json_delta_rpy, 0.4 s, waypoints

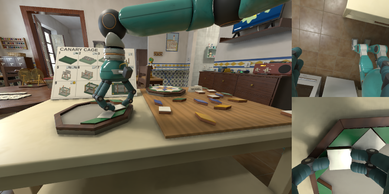R 515 -45 27, 0 2 -100, -41 91 1, 32, tips 0 -26 130, 12 23 131, -12 23 131. L 289 357 268, 0 0 -100, 0 -100 0, 126, tips 0 75 145, 12 -74 147, -12 -74 147. Base. Head -19 16. Camera 181 -30 155, 91 -31 -27, -32 -95 0

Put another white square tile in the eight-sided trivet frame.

{"right": {"position": {"x": -0.8, "y": -1.4, "z": -2.1}, "thumb": {"thumb_x": 0.0, "thumb_y": -1.0, "thumb_z": -0.5}, "index": {"index_x": 0.0, "index_y": 0.5, "index_z": 0.0}, "middle": {"middle_x": 0.0, "middle_y": 0.5, "middle_z": 0.0}}, "left": {"position": {"x": -0.1, "y": 0.0, "z": 0.1}}, "base": {"forward": 0.1, "left": 0.0, "turn_left": 0.0}, "head": {"pan": 0.2, "tilt": 0.0}}
